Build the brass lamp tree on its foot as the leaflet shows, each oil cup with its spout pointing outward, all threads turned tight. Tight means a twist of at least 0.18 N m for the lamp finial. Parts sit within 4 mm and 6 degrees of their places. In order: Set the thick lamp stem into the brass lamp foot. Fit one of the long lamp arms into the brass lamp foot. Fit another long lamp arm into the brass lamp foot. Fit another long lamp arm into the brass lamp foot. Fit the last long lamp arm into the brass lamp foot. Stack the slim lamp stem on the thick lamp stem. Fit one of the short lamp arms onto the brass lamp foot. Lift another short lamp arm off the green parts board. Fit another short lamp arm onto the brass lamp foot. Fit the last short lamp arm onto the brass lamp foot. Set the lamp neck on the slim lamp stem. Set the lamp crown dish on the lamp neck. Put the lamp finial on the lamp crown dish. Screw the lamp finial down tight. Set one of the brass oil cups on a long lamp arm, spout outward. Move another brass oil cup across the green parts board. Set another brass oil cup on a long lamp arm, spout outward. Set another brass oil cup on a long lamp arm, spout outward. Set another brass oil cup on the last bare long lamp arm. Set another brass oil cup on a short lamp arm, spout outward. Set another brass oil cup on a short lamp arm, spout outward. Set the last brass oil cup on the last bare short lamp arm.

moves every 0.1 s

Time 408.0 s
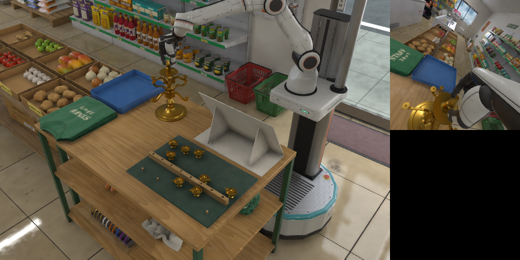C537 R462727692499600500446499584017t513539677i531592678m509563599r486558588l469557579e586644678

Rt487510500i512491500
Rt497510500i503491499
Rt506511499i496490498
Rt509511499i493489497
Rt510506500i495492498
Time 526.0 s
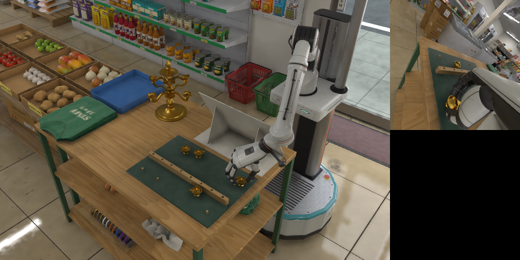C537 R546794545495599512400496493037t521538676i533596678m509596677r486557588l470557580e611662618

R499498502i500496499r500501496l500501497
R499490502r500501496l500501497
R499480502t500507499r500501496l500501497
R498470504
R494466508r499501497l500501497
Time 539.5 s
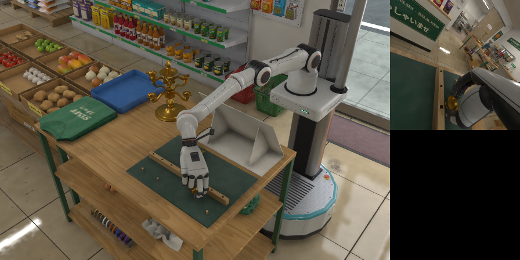C537 R496794533490599494531498405039t521536677i534597678m509597678r486557594l470555584e567707628

R501499501t500499500i500501500m500501500
Rt500503499i499500500m500499500r500500499l501501499
Rt501507498i499498499m500498499r500500496l501501497
Rt501509498i500496499m500496499l501501496
Rm500496499r500500496l501501496
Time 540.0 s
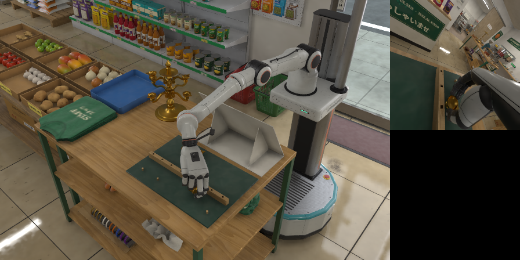C537 R496795533490599494531498405037t522538676i534596678m509596678r486557590l470556581e567707628

Rt500507499r500500496l501501496
Rr500500496
Rr500501496l500501497
R501497501r500501496l500501497
R501489501
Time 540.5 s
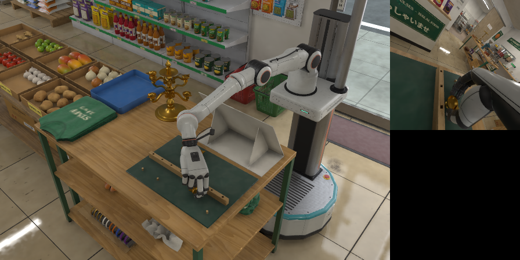C537 R496794533490599494531498405037t521538676i534596678m509596678r486558584l470558576e567707628

R501479502t501508499i499496500m500496499r499501496l500501497
R499469507
R496464514500501500500t501507499r499501497l500501498
R491466526500503500500i499495499r500502498l500501498
R487470538500504500500t500508498
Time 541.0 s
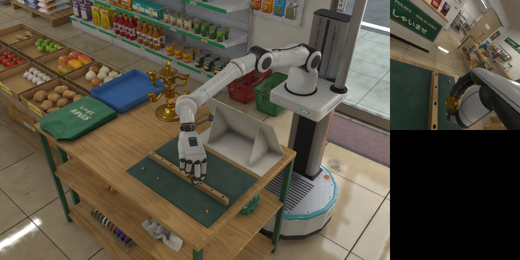C537 R493778541489599494528498404036t522538677i534596678m509596678r486559580l469559572e568692632

R483473548500506500500r500502499
R480474552500508499500
R480475553501510499500
R479475555501512499500
R481475554501513499500
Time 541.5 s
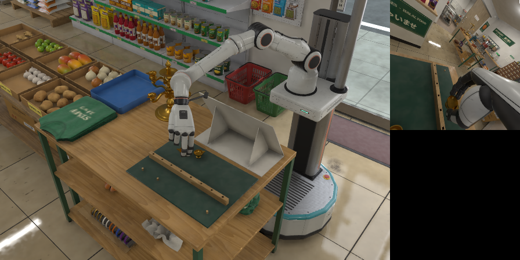C537 R483765569489599495510497401036t521538677i533596678m509596678r486560580l469560572e569671647

R480475554501514499500
R480474554501515499500
R479475554501515500500
R480475553501514500500
R480476552501514499500
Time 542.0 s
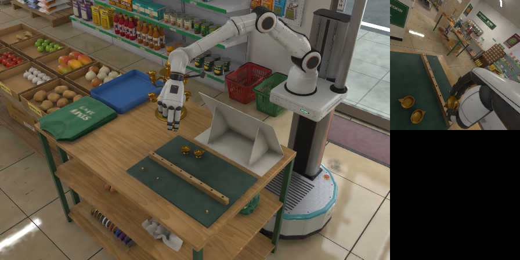C537 R471752598489599498482496402036t521538677i533596678m509596678r486560580l469560572e574658662

R479475554501514499500
R480475553501514500500
R480474552501514500500
R480475552501514500500
R481476552501514500500
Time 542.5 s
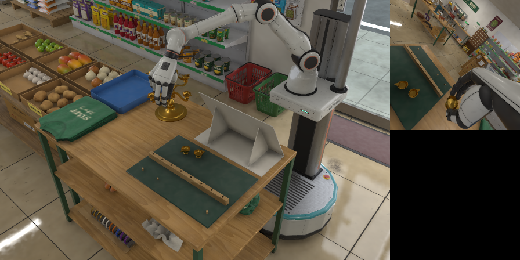C537 R460739627490599501457497410036t521538677i533596678m509596678r486560580l469560572e577652673

R480474554501514500500
R482474553500514500500
R483475555500515500500
R485475554501514500500
R486475554501514500500
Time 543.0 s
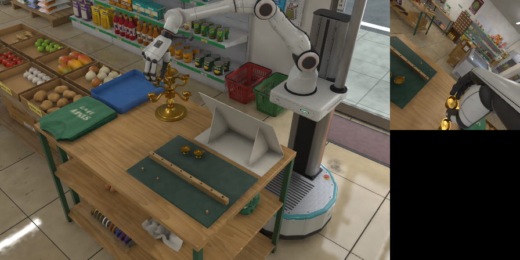C537 R450726657491600503434496425036t521538677i533596678m509596678r486560580l469560572e578650682

R488475555501514500500t502508499
R492476555501514500500
R496478554501513501500
R500479551500512501500
R505482546500511500500
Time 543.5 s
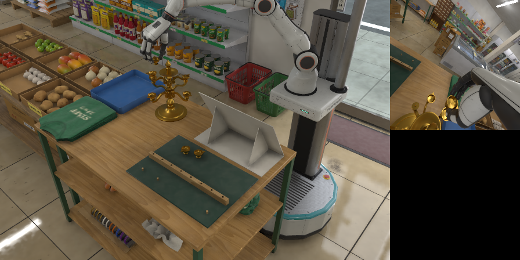C537 R447714687492600505417496444036t522538677i533596678m509596678r486560580l469560572e579649691

R511485541501510500500
R517489538501509500500
R521493535501507500500
R522501534501506500500
R520509530501505500500
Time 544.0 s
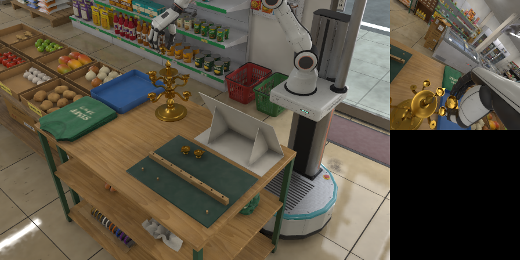C537 R457712707492599506410496456036t522538677i533596678m509596678r486560580l469560572e589643695

R516518523501504499500
R512525517501503499500t500508498
R508533511500502500500
R506538507500502500500
R503533503
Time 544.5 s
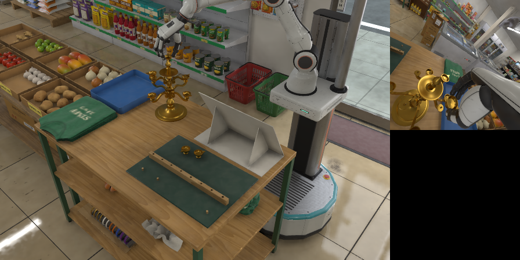C537 R461729714493600506408496461036t522538677i533596678m509596678r486560580l469560572e591642697

R502523500
R502511499
hold
hold
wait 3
R502498498
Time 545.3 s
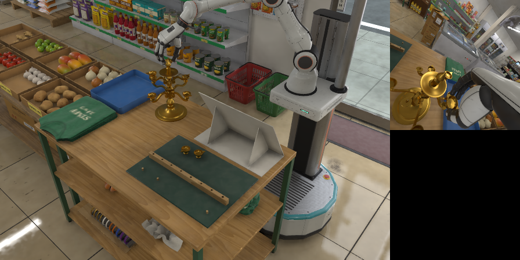C537 R461733714493600507408496461036t522538677i533596678m509596678r486560580l469560572e590642698

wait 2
R501499500
hold
R501500500
R500502500499499499500
R500503500498499499500
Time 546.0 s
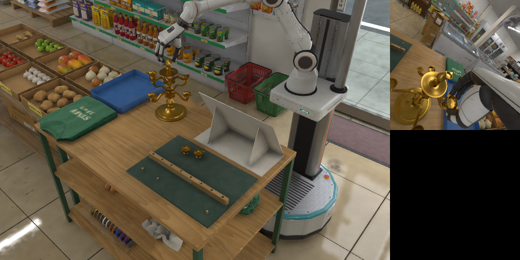C537 R462734714494600506408497460036t522538677i533596678m509596678r486560580l469560572e590643698

R500504500
R501504500
R502504499
R501504500
R501503500
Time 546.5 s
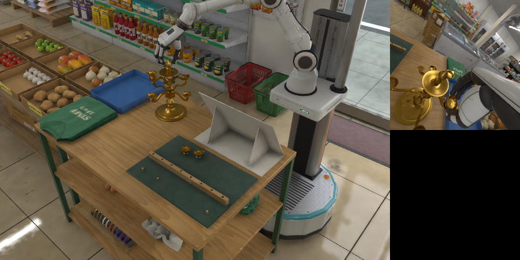C537 R461737714494600505408496460036t522538677i533596678m509596678r486560580l469560572e588644698

R501503500
R502503499
R502502499
R501501499
R501500500
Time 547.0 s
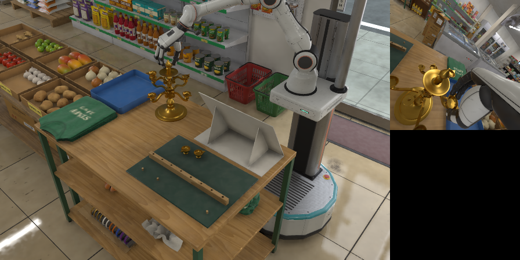C537 R461739714494600505408496460036t522538677i533596678m509596678r486560580l469560572e588644699

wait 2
Rt500504499i500498499m500498499
Rt500499500i500499500m500499500
Ri500501500m500501500
Rt500499500i500502500m500502500
Rt500498500i500503500m500503500
Rt500497500i500503500m500503500
Rt500495500i500504500m500504500r500500504l501498504
Ri500502500r500498505l500498504
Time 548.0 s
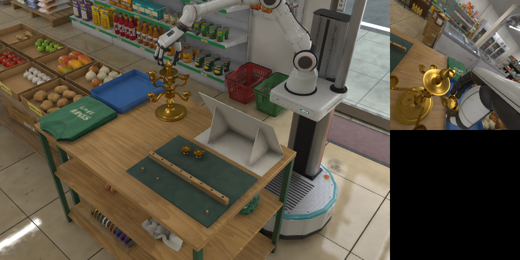C537 R461739714494600505408496460045t521534677i534600678m509600678r486560580l469559573e588644699

Rt500498500r500497510l501497508
Rl500499505
R501492499r500500505l500500505
R501481499r500500503l500500502
R502469497r500500503l501500502
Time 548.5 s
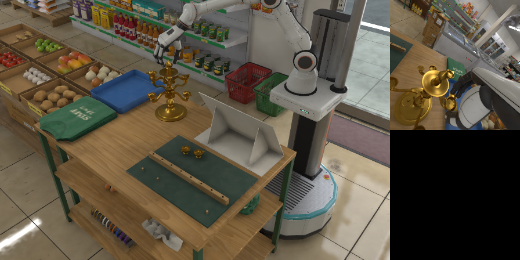C537 R461735714494600505408496460049t521532677i534601678m509602678r486558591l469557581e589643698

R502463493500501500500l501500502
R502463486500503500500t500495500i500505500m500505500r500500502l501500502
R503468476500505500500l500499502
R504473466500508500500
R504475458500511499500
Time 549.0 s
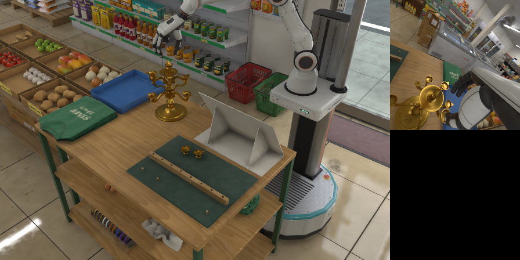C537 R462718704494600505405496468058t521527677i534606678m509606678r486557594l469556584e596639693

R505478456500513499500l501500501
R505484460499513500500
R507492465499513500500
R509497464499514500500
R511501460500515500500
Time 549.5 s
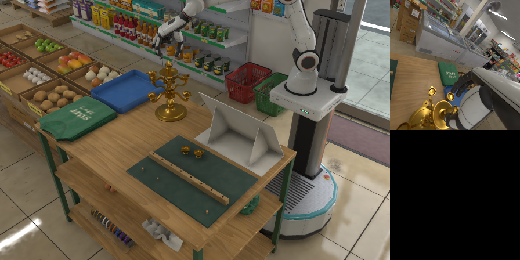C537 R465711683496600505400496493058t521527677i534606678m509607678r486558594l470556585e603634684

R513505459500516500500
R514509457499517500500
R515513457499517499500
R517516457500518499500
R519521453500521499500
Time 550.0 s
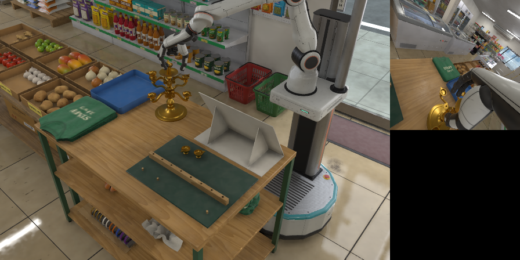C537 R472717659497600505404496526058t521527677i534606678m509607678r486558594l470556585e606633676

R521525450499522500500
R522528448499523500500
R523530448499524499500
R523531449499524499500
R524533449500524499500
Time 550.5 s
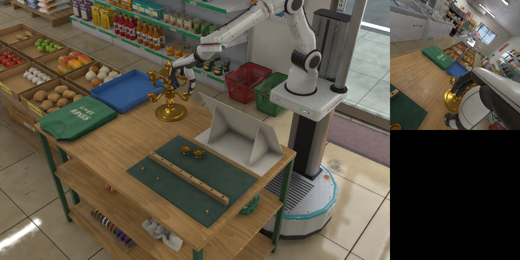C537 R483731631496600504424495565058t521527677i534606678m509607678r486558594l470556585e600639661

R523533450500524499500
R523534450499524498500
R522533455499522498500
R519533461499520499500
R517535466499518499500
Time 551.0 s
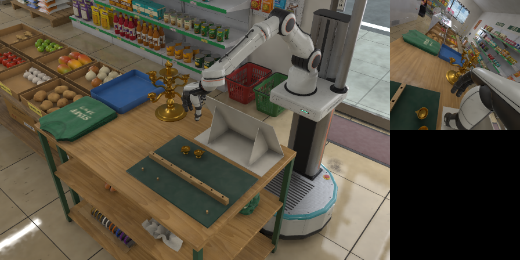C537 R493748606497600505458494591058t521527677i534606678m509607678r486558594l470556585e589655640

R514535472499514499500
R511535479498511499500
R509538484498509499500
R506540488499506499500
R504540492499504499500
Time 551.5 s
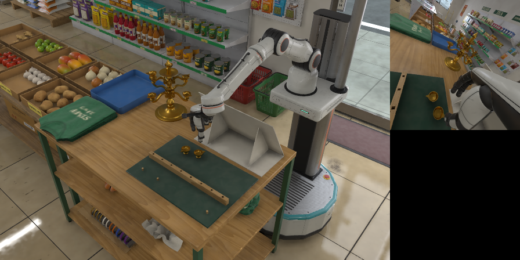C537 R499768594498600505478494597058t521527677i534606678m509607678r486558594l470556585e583672629

R502534497499502499500
R501524501
R500512502
hold
R501499501
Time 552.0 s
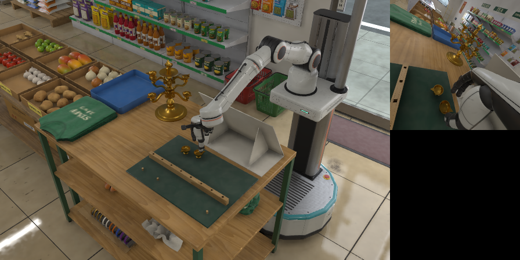C537 R499780593499600505480495598058t521527677i534606678m509607678r486558594l470556585e580678626

hold
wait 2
R500499502
hold
R500499502
hold
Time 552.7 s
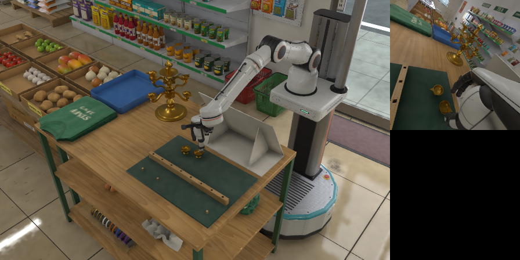C537 R499780594499600504479495598058t521527677i534606678m509607678r486558594l470556585e581677627

hold
hold
R500509501t500502500i500499500m500499500
R500519501t500506499i500497499m500498499r500500498l500500498
R500525501t500503500i500497500m500498500r500499500l500499500
R500524501t500502500i500499500
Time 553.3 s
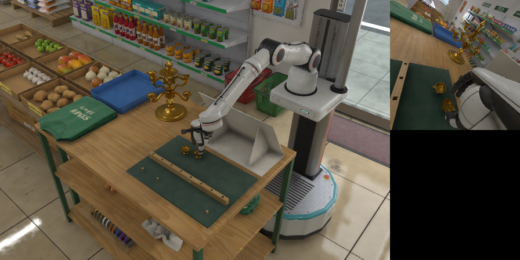C537 R499787594499600505480495598052t521531676i534604678m509605677r486557593l470556584e579681625

R500519502t500504500i500498500m500498500r500500498l500500498
R500513502t500502500i500497500m500496500r500501500l500501500
R500505501499501501500t500504500i500495500m500495500r500500501
R500502501t500504500i500496500m500496500
R501500501500500500500i500495500m500495500
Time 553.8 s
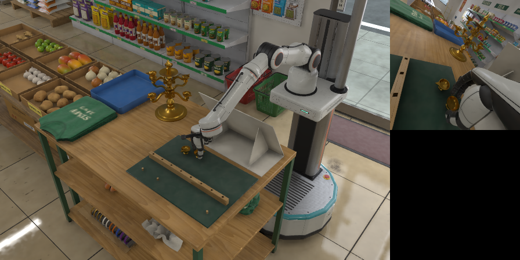C537 R499793594498600504480496598044t522534677i534599678m509600678r486557594l470556584e578685625

Rt500504500i500495500m500495500
Rt500498500
Ri500495500m500499500
Rt500503500i500499500r500500499
Rt500508498i499498499m500498499r500501496l501500497
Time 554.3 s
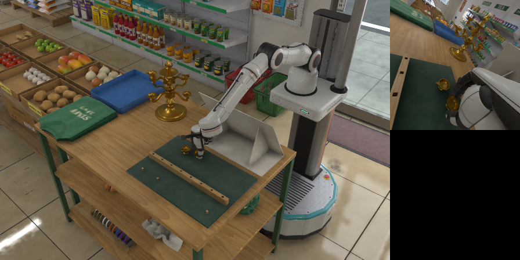C537 R499794594498600504480495598039t521534677i534594678m509596678r486557594l470556584e578685625

Rt500508499r500500496
R500499501t500504499r500500496l501501496
Rt500504499r499500496l501501496
Rr499500496
Rt500505499i500497499m500497499r500501496l500501497
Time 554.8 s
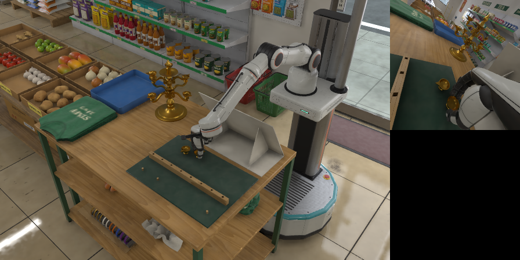C537 R499794594498600504480495598037t521537676i533595678m509596677r486557587l470557579e578685625

Rr500501496l500501497
R501497501
R501490501r499501497l500501497
R500481501
R498472504
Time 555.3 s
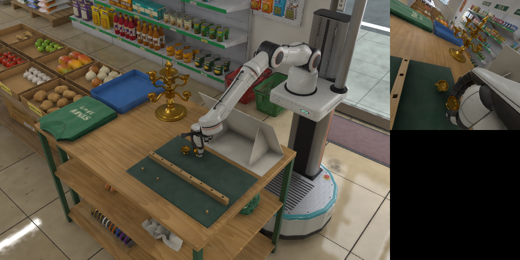C537 R499790594498600504480496598037t521537676i534594677m509596677r486558582l469559575e579682625

R494466507t501506499r500502499
R489467512t501507499r500502499
R483470517t501508499i500497500m500497499r500502498l500500499
R477472525500500500500m500496499
R470470531i499496499r500501498l500501499
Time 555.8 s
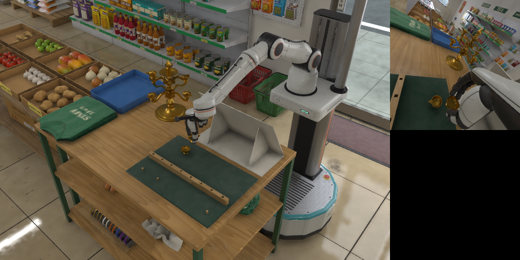C537 R491773602498600504480496598036t521537676i534594678m509596677r486560581l469559573e578675631

R469471532i499495499
R471472531
R478476529
R482478528
R486478529500501501500
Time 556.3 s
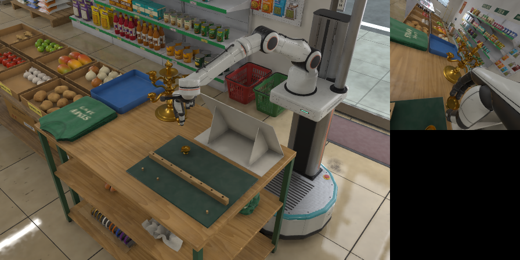C537 R477759618499600504480496598036t521537677i534594678m509595677r486561580l468560573e573672640

R488477532
R492477535500502501500
R495476538501503501500
R499477538501503501500
R503478538500502501500
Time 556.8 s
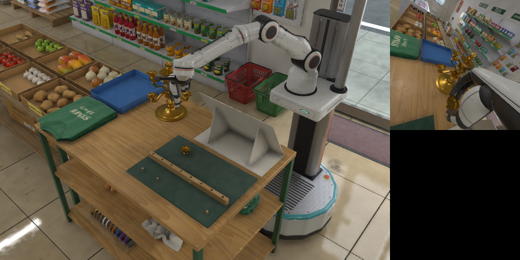C537 R472747637498600504484496599036t521537677i534594678m509595677r486561580l468560573e575663650

R507479540500502501500
R510478544500503500500
R513478545500504500500
R515478547501503500500
R519477550501503500500
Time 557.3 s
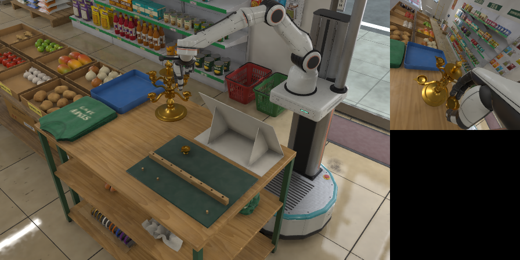C537 R478736661497600503489497599036t521537677i534594678m509595677r486561580l468560573e584649662

R520477552501504500500
R520478550501504501500
R518481546501503500500
R513487540501502500500
R507494532501502500500
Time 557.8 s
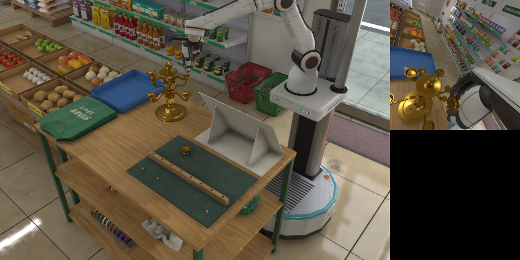C537 R487726687496600502494497600036t521537677i534594678m509595677r486561580l468560573e596638674

R499504523
R493512515
R490516507
R490514501
R494508499
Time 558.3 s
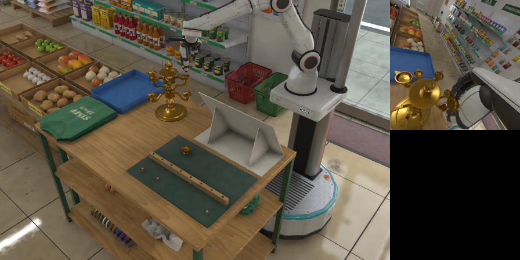C537 R483732694496600503495497600036t521537677i534594678m509595677r486561580l468560573e592641675

hold
hold
hold
Rt501509498i500497499m499496499l501500499
hold
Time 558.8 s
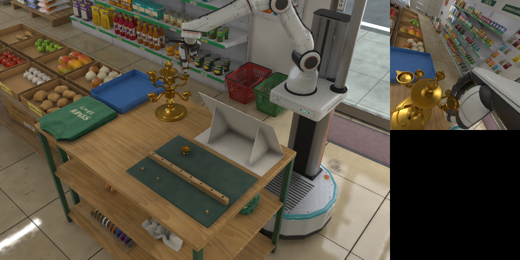C537 R483733694496600503495496600036t521537677i534594678m509595677r486561580l469560573e591641675

R502499500
R502499499
hold
hold
hold
R501499501499501500500
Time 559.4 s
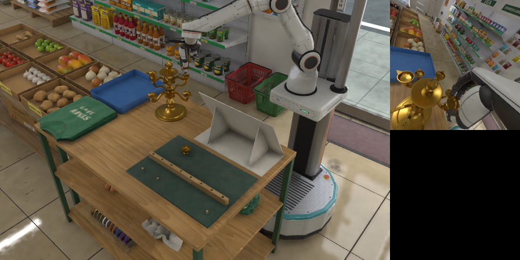C537 R483733694496600503495496600036t521537676i534594678m508595678r486561579l469560572e591641675

R501501501498501500500
R501502501498500500500
R502503501
R502503501
R501504500
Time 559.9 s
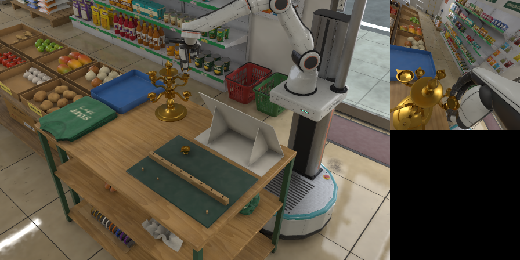C537 R483735694496600501495499600036t521537676i534594678m508595678r486561579l469560572e591641675

R501504500
R501504500
R501504500
R501503500
R501502500
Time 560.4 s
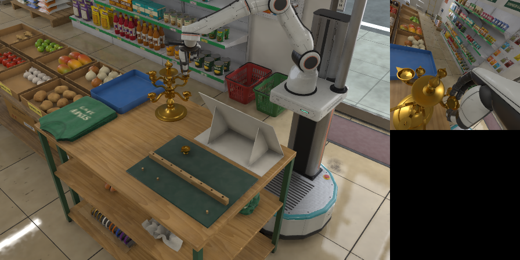C537 R483737694496600501495499600036t521537676i534594678m508595678r486561579l469560572e590642675

R502501500
hold
R501499500
hold
hold
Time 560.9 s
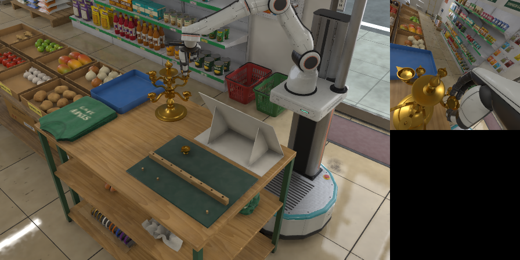C537 R483738694496600501495499600036t521537676i534594678m508595678r486561579l469560572e590642675

hold
Rt500504499i500498499m500498499
Rt499500500i500499500m500499500
Rt500499500i500501500m500501500
Rt500499500i500502500m500502500
Rt500498500i500503500m500503500
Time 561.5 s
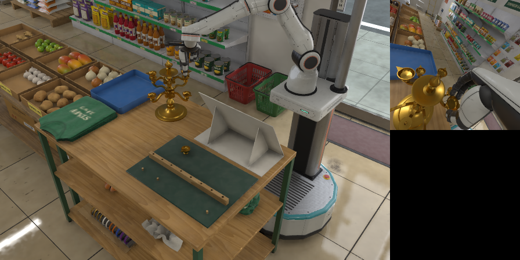C537 R483738694496600501495499600039t521535677i534595678m508597678r486561579l469560572e590642675

Rt500497500i500503500m500503500
Rt500494500i500506500m500506500r500500504l501498504
Ri500506500r500498505l500498504
Rr500497510l501497508
Rl500499505
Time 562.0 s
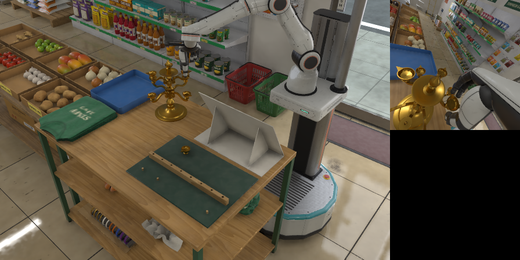C537 R483738694496600501495499600052t521530677i534603678m508603678r486559585l469557577e590642675

R502493500r500500505l500500505
R502482501r500500503l500500502
R501473499r500500503l501500502
R500470496l501500502
R500475490500499500500t501497500i499503500m501503500r500499502l501500502
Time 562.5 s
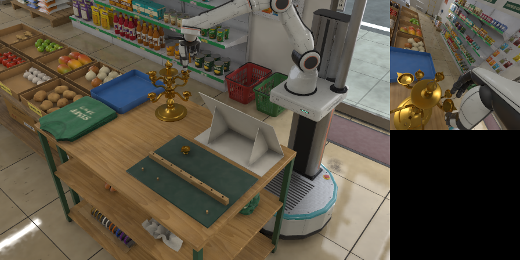C537 R483728693496600501496499600053t521529677i534603678m508603678r486558592l469557582e592640675

R500485484500498500500l500499502
R499497476500497500500
R497508469500496500500t500499500m500501500l500499501
R496517461500493499500
R495522453500489499500
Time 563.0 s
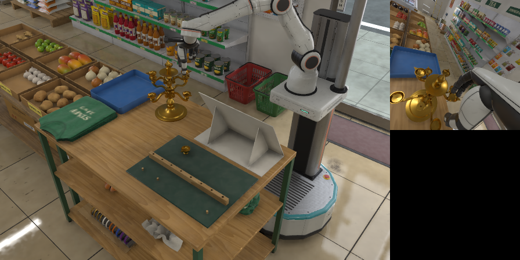C537 R481728678496600501488498599058t522526677i533606678m509607678r486557594l469556584e591642671

R495526448500487500500
R496527445500486500500
R497527444500485500500
R498526445500485501500
R501526446500486501500
